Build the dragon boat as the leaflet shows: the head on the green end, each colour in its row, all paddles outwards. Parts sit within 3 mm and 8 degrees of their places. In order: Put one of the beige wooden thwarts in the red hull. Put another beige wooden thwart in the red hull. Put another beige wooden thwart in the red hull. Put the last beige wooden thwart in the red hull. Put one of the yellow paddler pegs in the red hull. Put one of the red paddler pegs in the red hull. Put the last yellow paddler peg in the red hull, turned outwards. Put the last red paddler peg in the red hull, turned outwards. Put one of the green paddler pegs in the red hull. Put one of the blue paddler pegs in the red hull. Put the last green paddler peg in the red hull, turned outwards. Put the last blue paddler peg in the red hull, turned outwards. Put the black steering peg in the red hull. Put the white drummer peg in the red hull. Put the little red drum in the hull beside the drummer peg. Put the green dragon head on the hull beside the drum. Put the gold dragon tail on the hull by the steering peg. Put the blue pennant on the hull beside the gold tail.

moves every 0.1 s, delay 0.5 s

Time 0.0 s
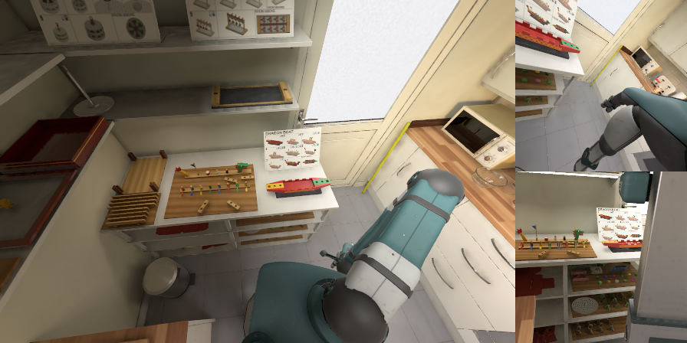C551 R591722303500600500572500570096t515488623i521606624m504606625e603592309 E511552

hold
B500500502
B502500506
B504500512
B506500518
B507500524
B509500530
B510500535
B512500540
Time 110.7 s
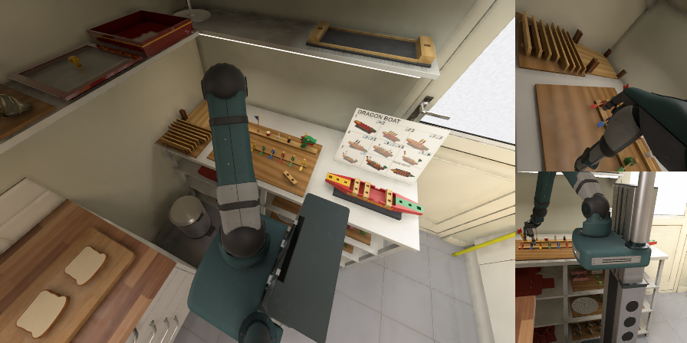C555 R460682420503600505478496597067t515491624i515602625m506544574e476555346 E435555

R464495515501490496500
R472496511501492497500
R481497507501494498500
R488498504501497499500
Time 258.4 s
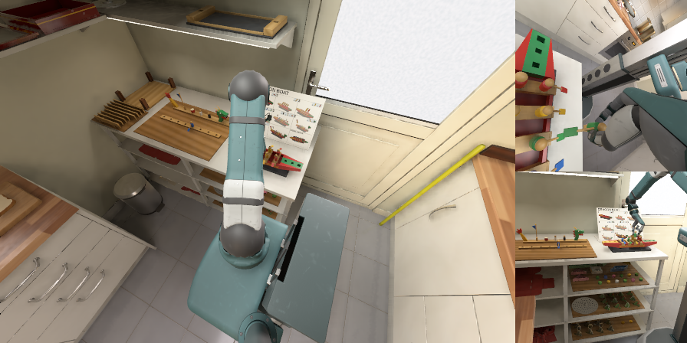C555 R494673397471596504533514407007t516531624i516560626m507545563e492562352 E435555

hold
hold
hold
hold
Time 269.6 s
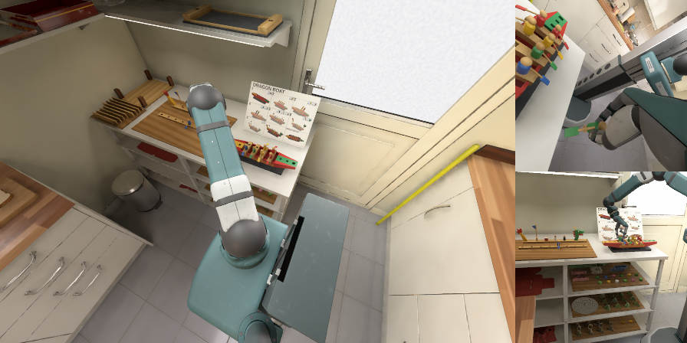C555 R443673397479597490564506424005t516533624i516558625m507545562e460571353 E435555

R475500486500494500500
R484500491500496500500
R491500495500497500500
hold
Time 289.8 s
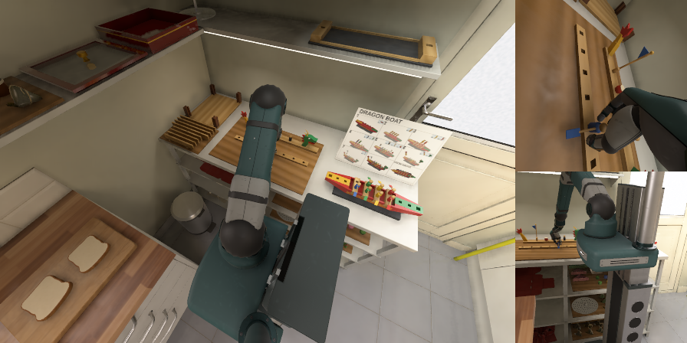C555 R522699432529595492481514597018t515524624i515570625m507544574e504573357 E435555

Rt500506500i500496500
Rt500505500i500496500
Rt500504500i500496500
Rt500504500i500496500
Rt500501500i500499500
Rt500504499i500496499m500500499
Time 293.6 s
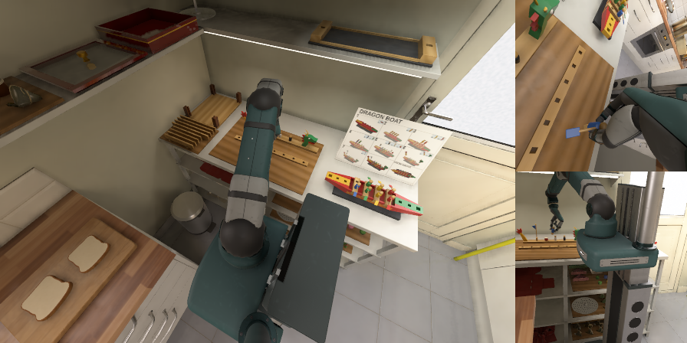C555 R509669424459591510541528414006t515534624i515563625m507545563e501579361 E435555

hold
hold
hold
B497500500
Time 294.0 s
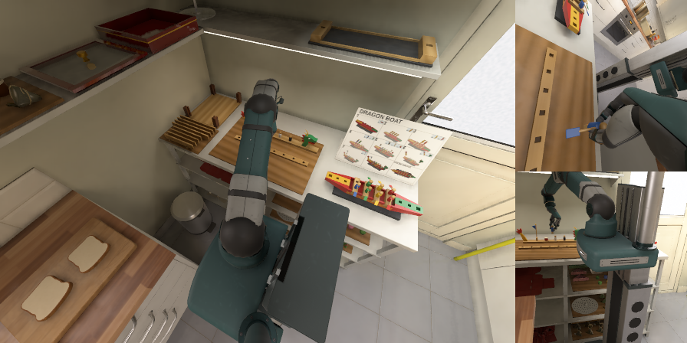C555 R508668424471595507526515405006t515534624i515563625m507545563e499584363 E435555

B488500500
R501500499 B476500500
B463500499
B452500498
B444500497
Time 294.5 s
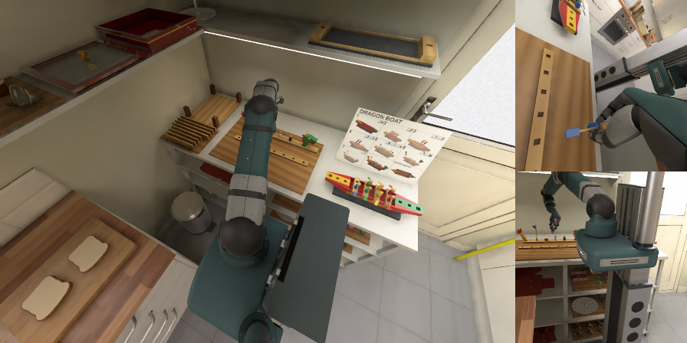C555 R508668424471595507526514404006t515534624i515563625m507545563e500584363 E435555

B440500497
B437500497
B438500498
B441500498
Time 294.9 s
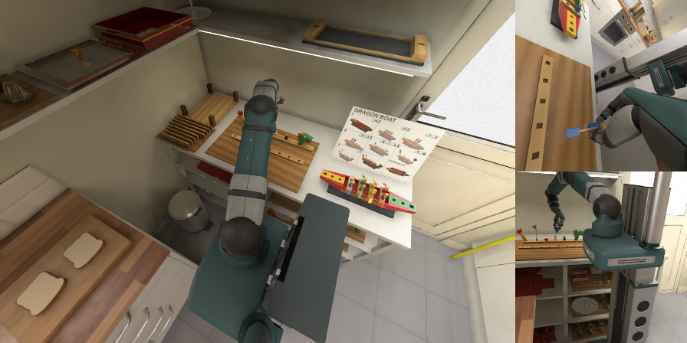C555 R508668424471595506526514404006t515534624i515563625m507545563e503584362 E435555

B447500498
B456500498
B468500499
B480500499
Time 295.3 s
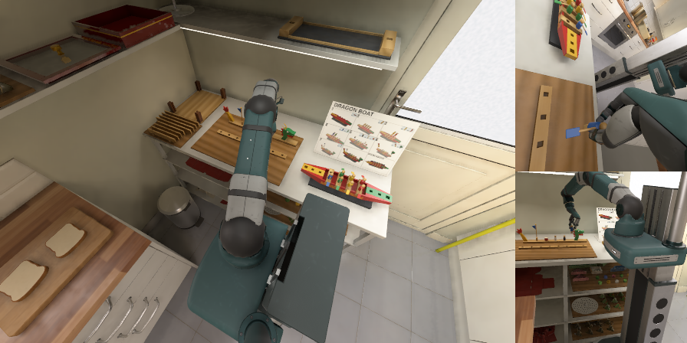C555 R508668424471595507526514404006t515534624i515563625m507545563e502584362 E435555

B491500499
B491500499
B481500499
B468500498
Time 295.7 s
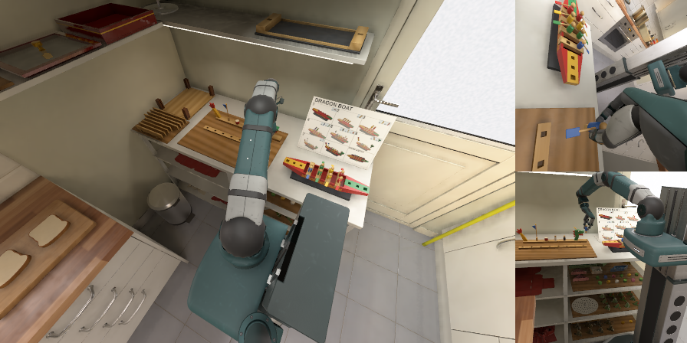C555 R507668424471595507526515404006t515534624i515563625m507545563e500584363 E435555

B457500496
B448500495
B441500495
B438501495
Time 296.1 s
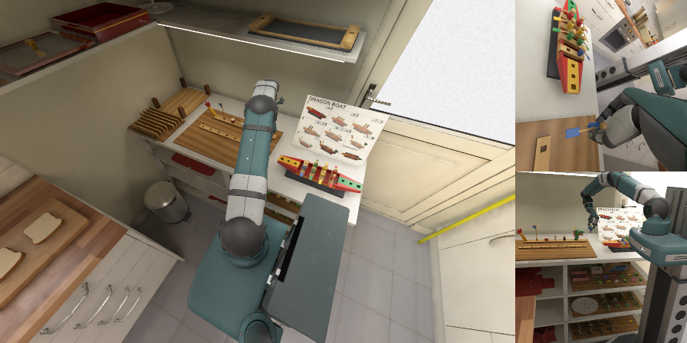C555 R508668424471596506526514404006t515534624i515563625m507545563e502584362 E435555

B437501494
B440500496
B445500497
B454500496
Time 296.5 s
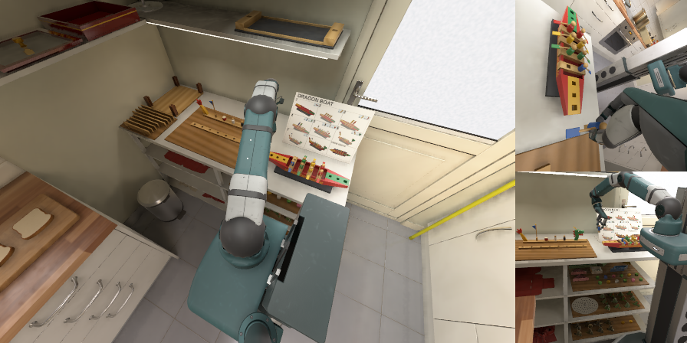C555 R508668424471595507526514404006t515534624i515563625m507545563e503584361 E435555

B464500496
B476500498
B488500499
hold
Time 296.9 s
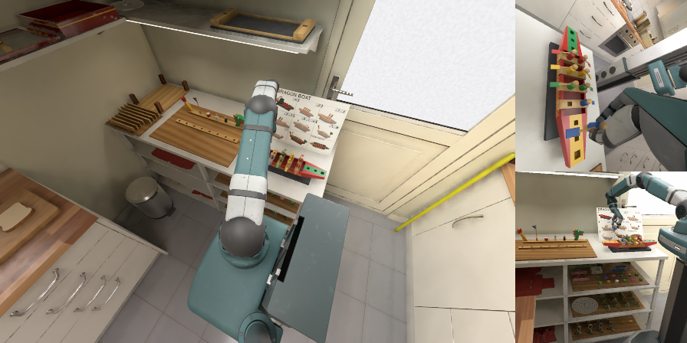C555 R508668424471595507526515404006t515534624i515563625m507545563e502584362 E435555

hold
hold
hold
R496505501499499500500
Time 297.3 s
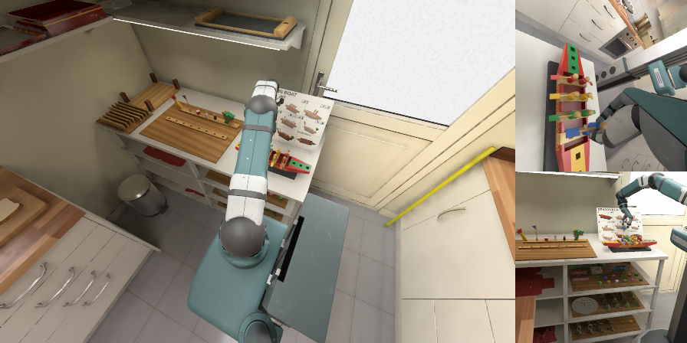C555 R507668424471595507526515404006t515534624i515563625m507545563e499584363 E435555

R491511504
R487519506498498499500
R485524507
R489524505499498500500
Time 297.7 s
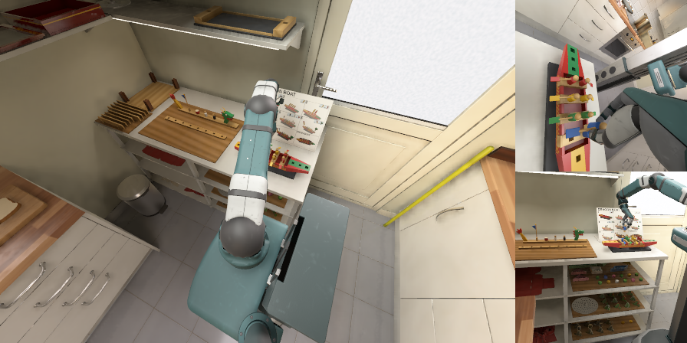C555 R508668424471595507526514404006t515534624i515563625m507545563e499584363 E435555

R494521503t500507498i502491498
R498515501
R500510500
hold
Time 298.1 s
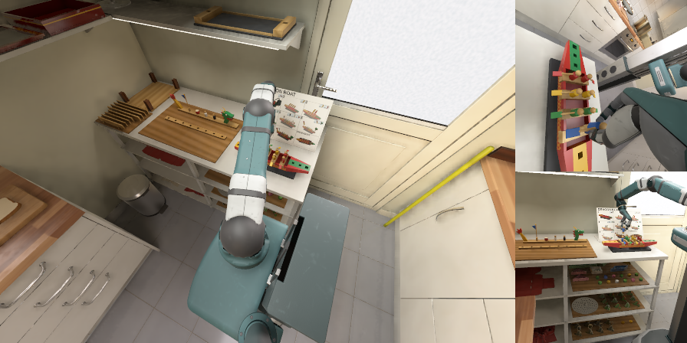C555 R503674426471596504528512405006t515534624i515563625m507545563e497593366 E435555

hold
hold
hold
hold
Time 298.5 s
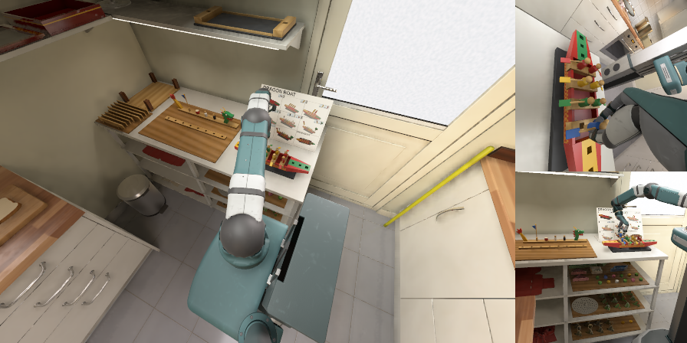C555 R501682427471596502529511405006t515533624i516563626m507545563e496599367 E435555

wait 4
R501500500
hold
hold
hold
Rt502508498i500492497
hold
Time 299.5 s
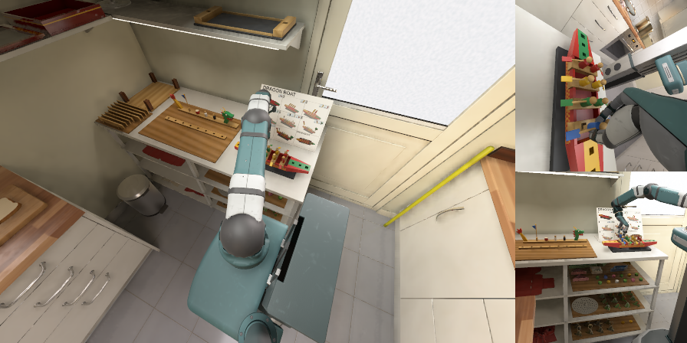C555 R501683427471596503529512405006t515533624i516562626m507545563e496599367 E435555

hold
hold
R500501500499502499500
R500501499497503498500
R500501499497503498500
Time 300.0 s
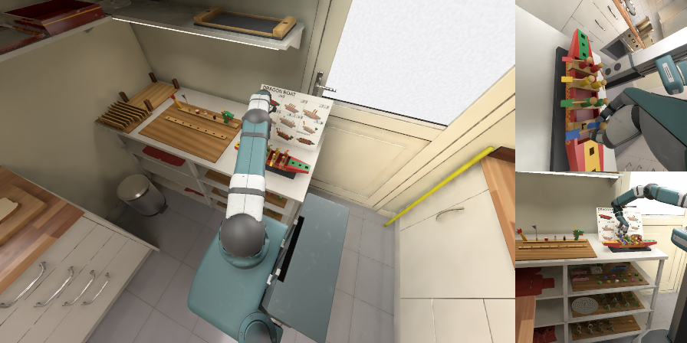C555 R501683427471596503529512405006t515533624i515562625m507545563e496599367 E435555

R500502500498503498500
R500505500498502498500
R500507500499501499500
R500505500
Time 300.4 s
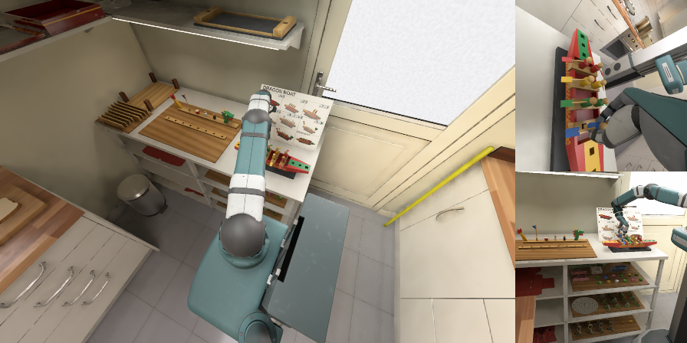C555 R501683427472596502528510404006t516533624i515562625m507545563e496601368 E435555

hold
hold
hold
R500502500
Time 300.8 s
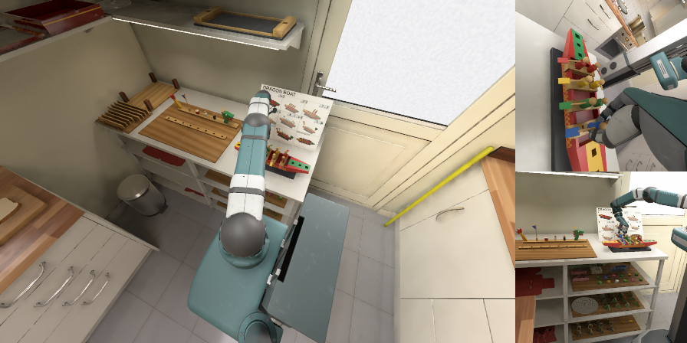C555 R501684426475597500524506403006t516533624i515562625m507545563e496605368 E435555

R501504500
R501504500
R500503500
hold
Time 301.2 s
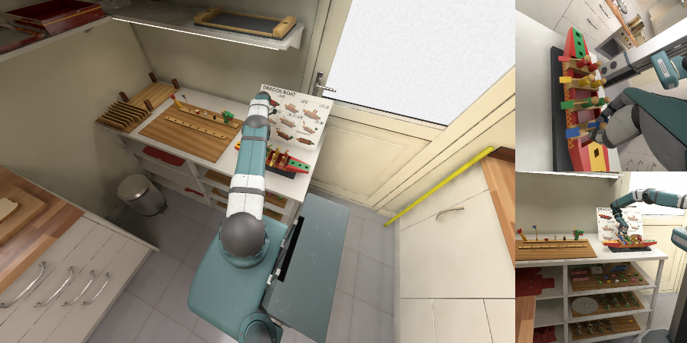C555 R501685426475597500524506403006t516533624i515562625m507545563e496606368 E435555

hold
hold
Rt500504499i501496499
Rt500499500i500499500
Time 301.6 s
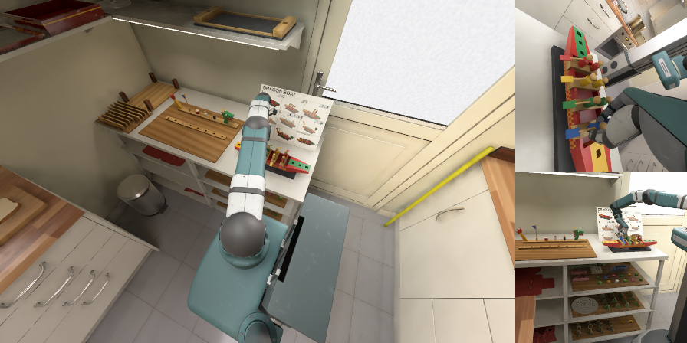C555 R502687427475597500524506403006t516533624i515562625m507545563e496607368 E435555

Rt500498500i500502500
Rt500496500i500504500
Ri500504500
Rt500496500i500502500m500500502
Rt500497500m500499505
Rm499500506
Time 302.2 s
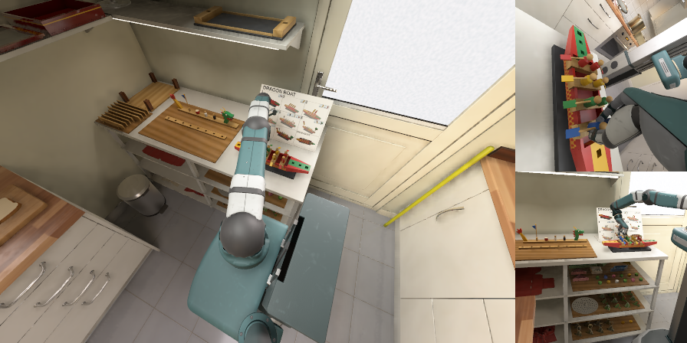C555 R502687427475597500524506403007t515532625i515563625m507545563e496607368 E435555

R501496500
R504488500500501500500m500501504
R505479501502499502500m500500502
R503474503504494504500m500500502
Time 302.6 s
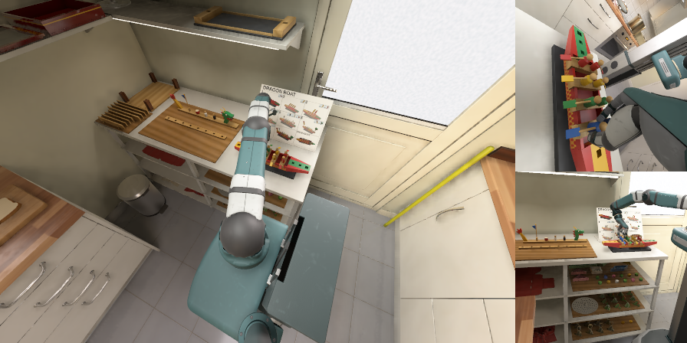C555 R502687427475597500524506403013t515528625i515567625m507545564e496607368 E435555

R498474506507487508500m500500502
R493480510512478512500
R490486514515472514500m500500502
R489492515515468514500
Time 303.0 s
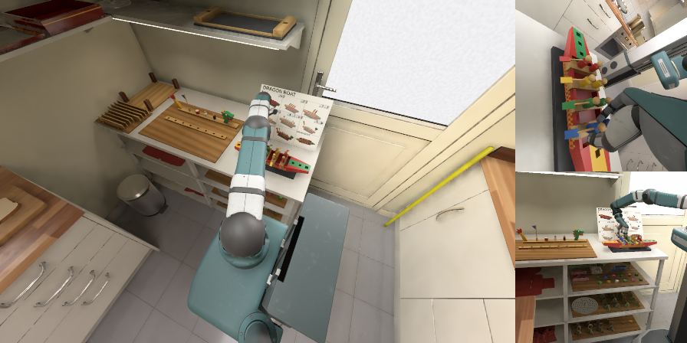C555 R503684427474597500524507403014t515527624i515567625m506545570e497603368 E435555

R488496516516466513500m500499501
R488497516516466511500m500499501
R487498516516466509500
R487499517515465507500
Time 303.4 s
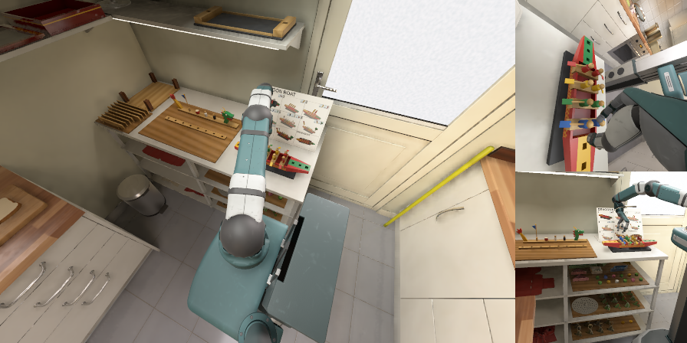C555 R501674430460591505545525414014t515527624i515567625m506545572e496590365 E435555

R487499517515464505500
R487499517515464504500
R486499516515464502500
R485499516515464500500
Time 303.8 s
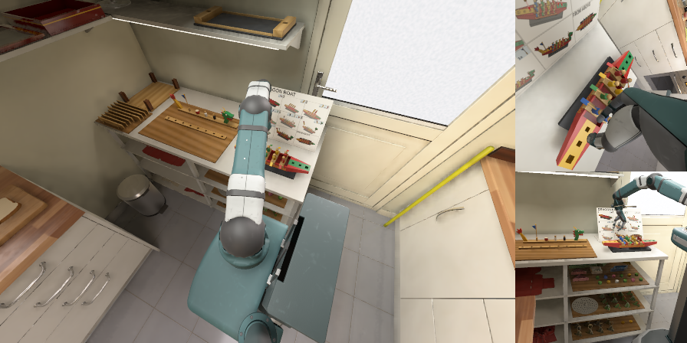C555 R495671437442582500572551454014t515527624i515567625m506544574e495583363 E435555

R485500516514464499500
R485500516514464497500
R484500516514464495500
R484499515514464494500
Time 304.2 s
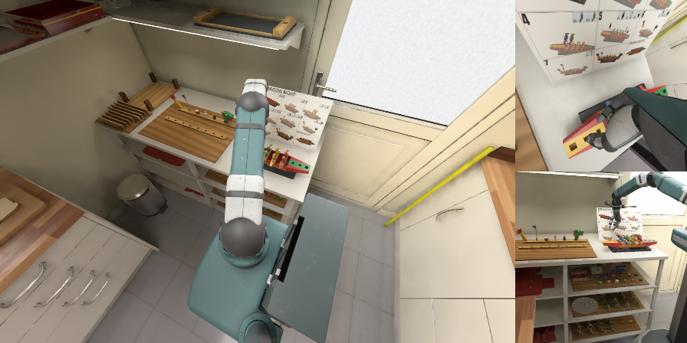C555 R489671444440579485579561509014t515527624i515567625m506544574e492580362 E435555

R484501514514465492500
R483502514515465491500
R483504514515465489500
R483506513514466488500
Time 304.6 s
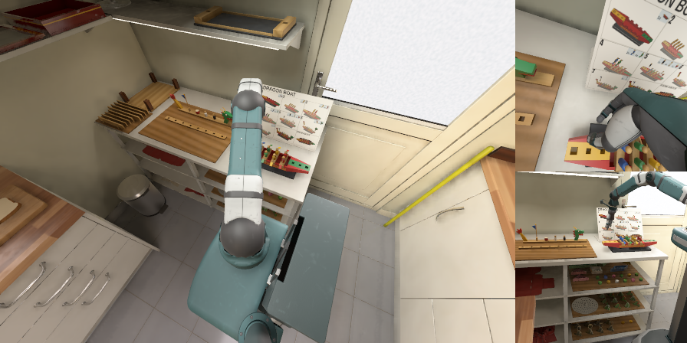C555 R483671450455585472560552561014t515527624i515567625m506544574e489579362 E435555

R483509513514467487500
R483512512515467485500
R483515511516468484500
R484519510515470484500
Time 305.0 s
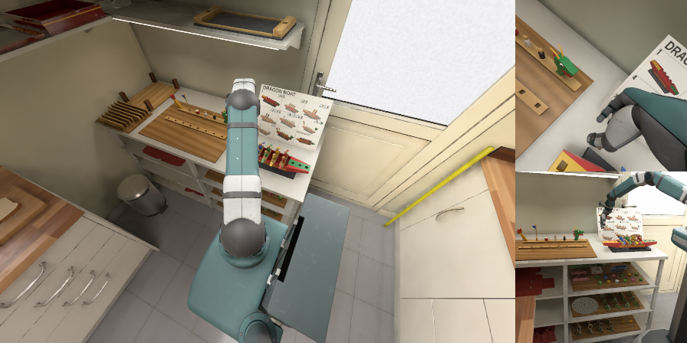C555 R477672457482595474523530593014t515527624i515567625m506544574e485579362 E435555

R486522509513475485500
R488523508512480487500
R491520505509485490500
R494515503506490493500
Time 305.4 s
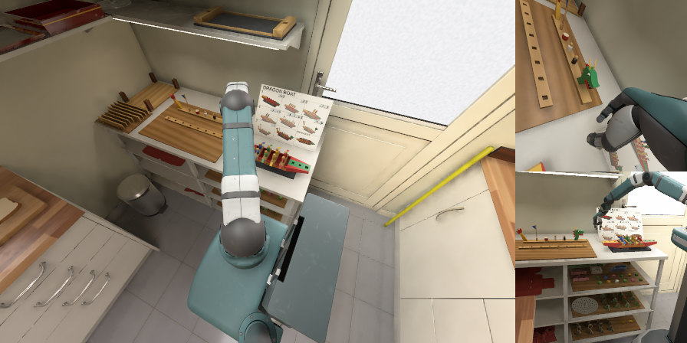C555 R471676463512599494477509597014t515527624i515567625m506544574e481580362 E435555

R497509501503495496500
hold
hold
R500500500
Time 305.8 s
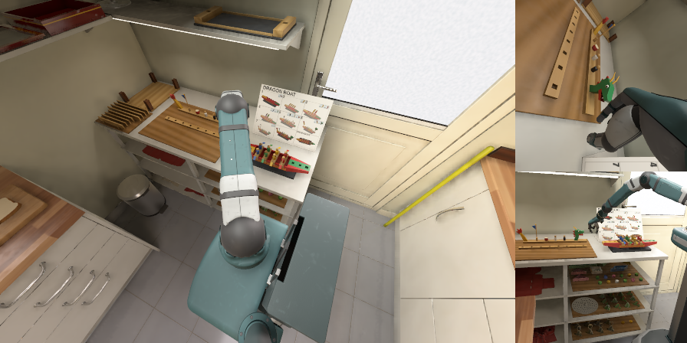C555 R466686468531593519446500584014t515527625i515567625m506544574e478585364 E435555

hold
B503500500
B513500500
B527500501
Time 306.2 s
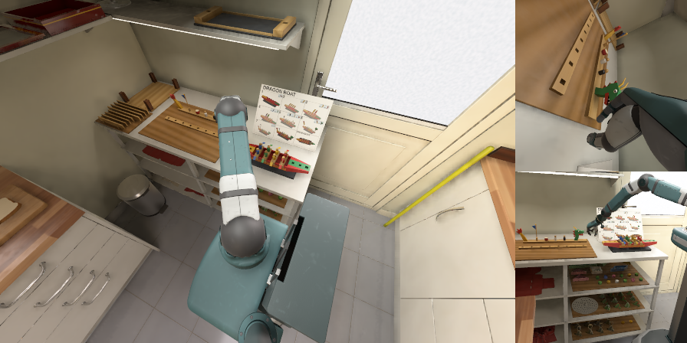C555 R465689469534591525440500580014t515527625i515567625m506544574e477587364 E435555

B540500502
B550500502
B557500502
B560500502
B559500503
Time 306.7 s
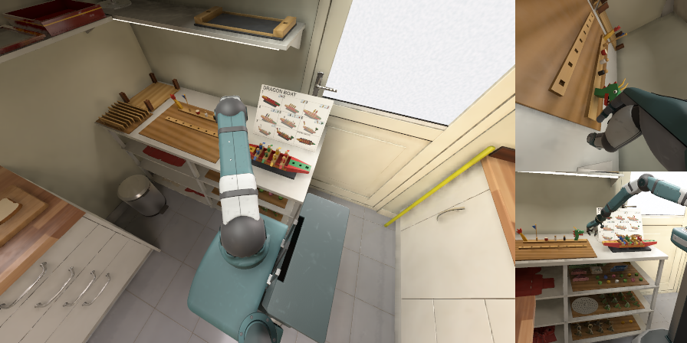C555 R465688469533591525440500580014t515527625i515567625m506544574e474587366 E435555

B555500503
B547500502
B536500501
B522500501
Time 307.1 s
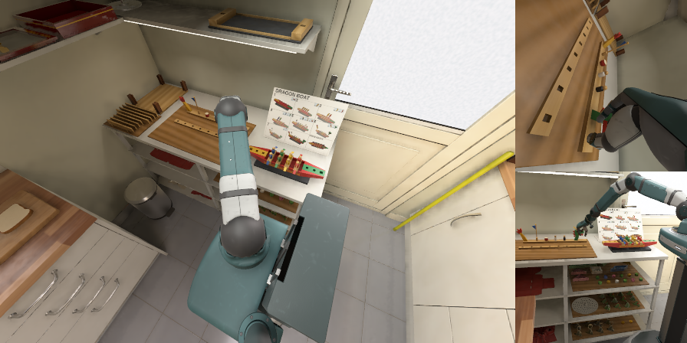C555 R465689469534591525440500580014t515527625i515567625m506544574e474587366 E435555

B509500500
hold
hold
hold
